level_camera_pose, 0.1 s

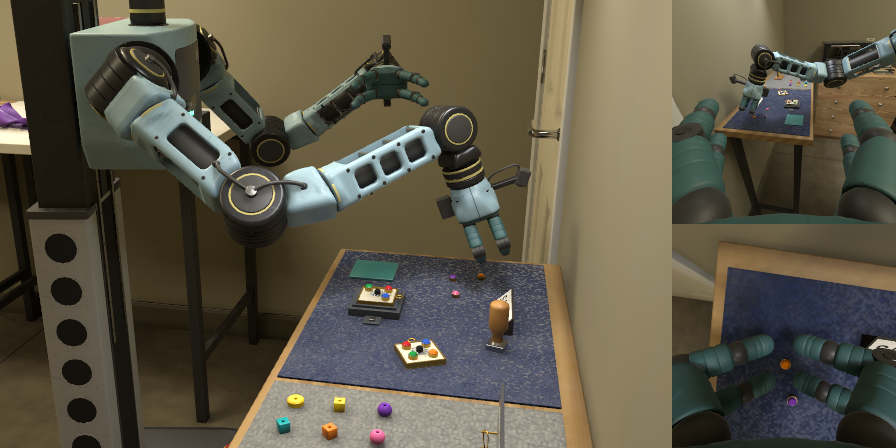R 244 434 1068, 37 93 -2, -6 0 -100, 14, tips 19 -15 109, 19 15 109, -19 15 109, -19 -15 109. L 101 240 1432, -2 7 -100, -100 4 2, 112, tips 19 66 131, 19 -66 131, -19 -66 131, -19 66 131. Camera 467, 0 33 94, 100 0 0
R561609517537593498494500400014t500500500i500500500m500500500r500500500 L525560608498507400400504502112t500500500i500500500m500500500r500500500

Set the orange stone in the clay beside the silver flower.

R561609517537593497493500400013
